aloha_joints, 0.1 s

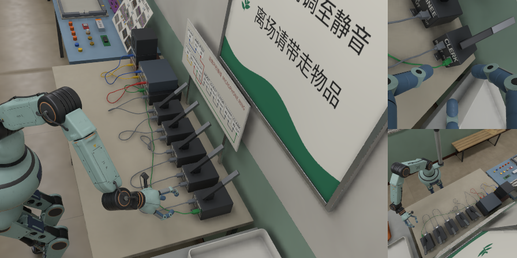R joints 55 42 92 -92 -55 112, 498 -415 155, 82 14 -55, 41 -81 41, 59, tips 0 -38 146, 33 19 146, -33 19 146. Torso joints 258. Base. Camera 129 -1200 1358, 34 64 -69, 93 -35 13
[0.954, 0.729, 1.609, -1.599, -0.953, 1.949, 0.42, 0.000, -0.038, 0.146, 0.033, 0.019, 0.146, -0.033, 0.019, 0.146, 0.258, 0.000, 0.000, 0.000]

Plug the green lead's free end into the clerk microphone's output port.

done
